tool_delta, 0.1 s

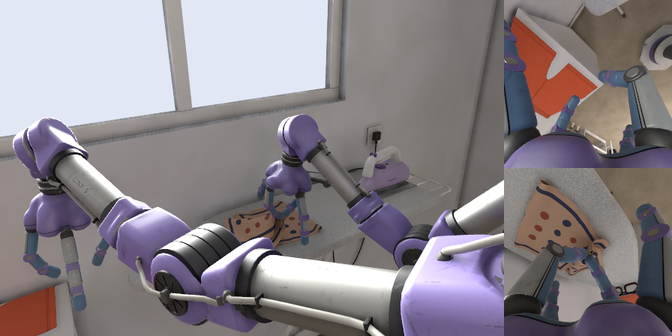R 63 514 924, -17 97 15, -86 -7 -51, 0, tips 0 -14 175, 116 0 177, 0 4 172, -115 0 177. L -393 447 626, -5 100 5, 88 3 47, 60, tips 0 40 179, 145 0 158, 0 -39 179, -145 0 158. Camera 1491, -2 36 93, 100 4 0

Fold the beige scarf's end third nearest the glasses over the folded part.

R506455522503507500500t500508496i500500500m500490494r499500500 L500500500500500500501t500500499i501500499m500499500r499500499
